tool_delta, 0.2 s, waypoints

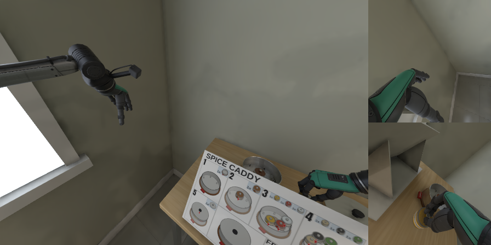R 475 479 247, -2 100 3, -79 -4 61, 6, tips 15 36 124, 24 56 125, 7 58 125, -10 41 61, -21 40 55. L -229 226 428, 0 100 0, 15 0 -99, 96, tips 15 12 123, 21 -106 124, 4 -106 125, -13 -107 122, -28 -104 102. Base. Camera 1464, 0 52 85, 100 0 0

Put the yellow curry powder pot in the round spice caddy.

R490545470500501490494t500505498i500498499m500499500r500500500l500500501 L500499500 B500500500
